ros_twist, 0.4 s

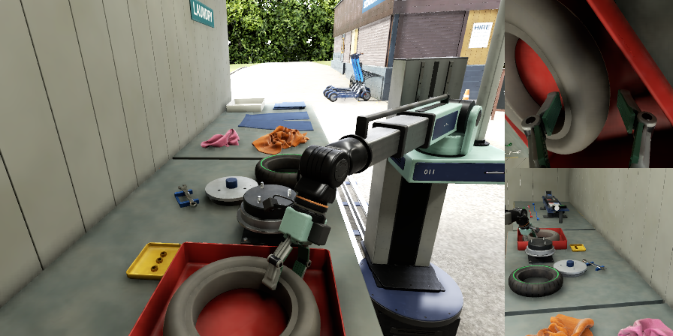R 705 -554 38, 38 -32 -87, -67 56 -50, 70. Base. Camera 1134 -547 429, -93 -13 -36, -12 99 -3

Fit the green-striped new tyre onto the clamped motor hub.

twist: {linear: {x: -0.036, y: 0.030, z: 0.082}, angular: {x: 0.00, y: 0.00, z: 0.00}}
gripper: {position: 0.070}
cmd_vel: {linear: {x: 0.000, y: 0.000}, angular: {z: 0.000}}
